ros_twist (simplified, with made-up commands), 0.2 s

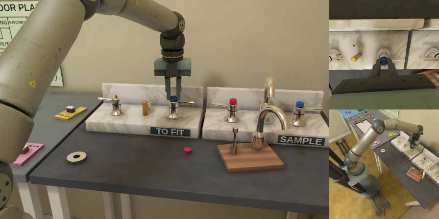R 667 -171 112, 1 0 -100, 9 -100 0, 20. Base. Camera -247 -346 460, 90 20 -39, 21 -98 -3

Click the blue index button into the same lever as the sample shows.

twist: {linear: {x: 0.000, y: 0.000, z: 0.015}, angular: {x: 0.00, y: 0.00, z: 0.00}}
gripper: {position: 0.000}
cmd_vel: {linear: {x: 0.000, y: 0.000}, angular: {z: 0.00}}
